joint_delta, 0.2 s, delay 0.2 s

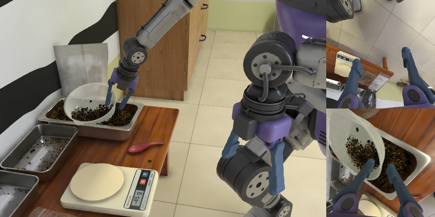R joints -3 35 -11 44 32 -25 -65, 301 -617 105, 27 -28 -92, -77 51 -38, 32. L joints 14 4 -60 87 14 -90 59, 308 -4 258, 0 0 -100, 0 100 0, 100. Torso joints 166. Camera 674 275 636, -46 -73 -51, -84 54 -1

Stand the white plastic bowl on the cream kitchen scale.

R518495489468518515477500
